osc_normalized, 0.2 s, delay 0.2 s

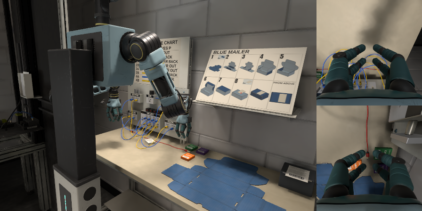R 491 -158 103, 5 0 -100, 100 -1 5, 15, tips 19 -16 131, 19 15 131, -19 16 131, -19 -15 131. L 254 202 176, 0 0 -100, 0 100 0, 15, tips 19 16 131, 19 -16 131, -19 -15 131, -19 16 131. Base. Camera -475 -764 520, 75 63 -21, 65 -76 2

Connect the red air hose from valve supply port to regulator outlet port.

[-0.013, 0.015, -0.120, 0.000, 0.005, -0.014, 0.73, 0.000, 0.000, 0.000, 0.000, 0.000, 0.000, 0.000, 0.000, 0.000, 0.000, 0.000, 0.000, -0.002, -0.002, 0.001, 0.000, 0.000, 0.000, 0.73, 0.000, 0.000, 0.000, 0.000, 0.000, 0.000, 0.000, 0.000, 0.000, 0.000, 0.000, 0.000, 0.000, 0.000, 0.000]
